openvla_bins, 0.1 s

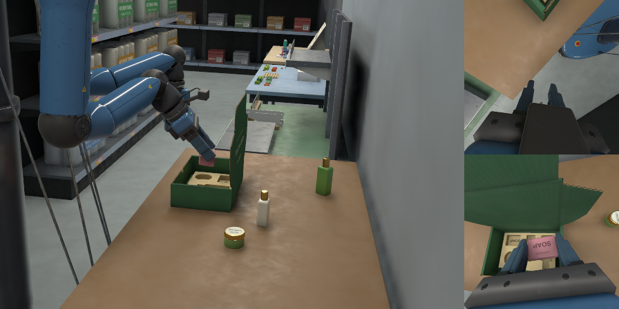R -61 -10 1383, 60 73 33, 4 38 -92, 55. L -188 -88 1701, -3 96 29, -93 8 -37, 31. Base. Camera 573, 4 -95 -31

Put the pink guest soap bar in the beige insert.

128 128 128 128 128 128 136 128 128 128 128 128 128 85 134 134 140
